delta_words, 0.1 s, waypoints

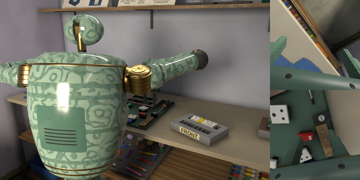R 76 495 1273, 1 100 0, 81 0 -58, 50. L -510 470 1366, 0 100 -1, -98 0 -20, 110. Base. Camera 595, -1 31 95, 100 2 0

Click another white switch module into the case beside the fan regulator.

R left 120 away 20 ccw 37 L away 1 tipaway 0 B500500500
